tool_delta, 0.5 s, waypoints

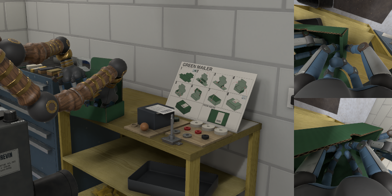R -245 547 1772, -42 80 44, -14 -53 84, 16, tips 0 -16 176, 20 0 178, 0 19 179, -20 0 179. L -327 520 1814, 28 96 -7, -93 25 -25, 24, tips 0 21 178, 22 -3 183, 2 -23 183, 26 0 113. Base. Camera 573, 0 27 96, 100 0 0

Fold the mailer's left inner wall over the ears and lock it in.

R499489518501501502538t500462512i500500500m500500500r485489505 L498500493504504499485t500502500i492505497m496510496r500500500 B500500500
